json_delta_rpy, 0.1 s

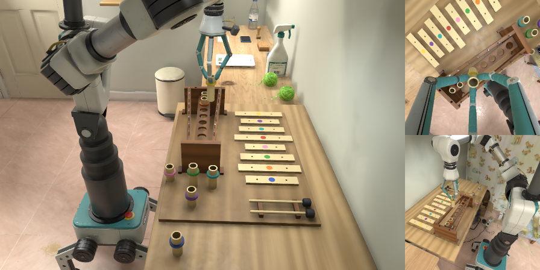R 436 3 247, -1 -2 -100, -93 -36 2, 20, tips 0 -15 199, 15 9 199, -14 9 199. Base. Camera 433 -977 699, -2 82 -57, 100 3 0

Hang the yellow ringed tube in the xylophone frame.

{"arm": {"position": {"x": -5.9, "y": 8.5, "z": -13.3}, "rotation": {"roll": 0.1, "pitch": 0.2, "yaw": 0.0}, "grip": 0.03}}
